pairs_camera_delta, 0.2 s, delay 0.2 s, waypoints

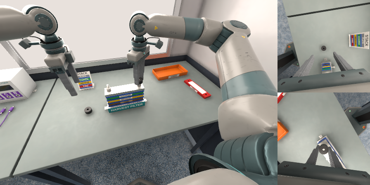R 2 -66 575, 0 73 68, -47 60 -64, 38. L -294 -28 501, 0 73 69, -26 -66 70, 84. Base. Head -26 43. Camera 519, 0 -73 -69

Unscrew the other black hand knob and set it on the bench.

R: position x=+0 y=+1 z=+1 rotation rx=-0.1 ry=+17.1 rz=+16.1 grip=+15 | L: position x=+0 y=+0 z=+1 rotation rx=+0.2 ry=-0.2 rz=-0.1 | base forward=+0 left=-1 turn_left=+0.0
